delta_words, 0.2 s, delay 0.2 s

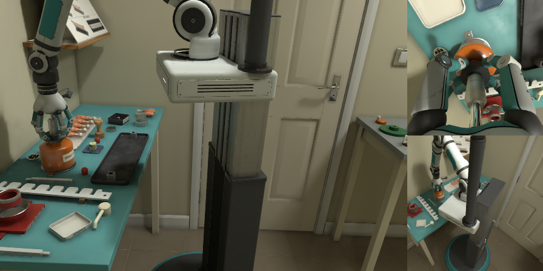R -496 464 1032, 0 100 0, 31 0 -95, 50, tips 0 -33 146, 32 -10 146, 20 27 147, -19 27 146, -32 -10 146. Base. Camera 591, 2 40 92, 100 -5 0

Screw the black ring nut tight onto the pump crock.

R right 1 up 1 cw 48 close 15t500529484i461513475m475466473r524467475l538512476 B500500500
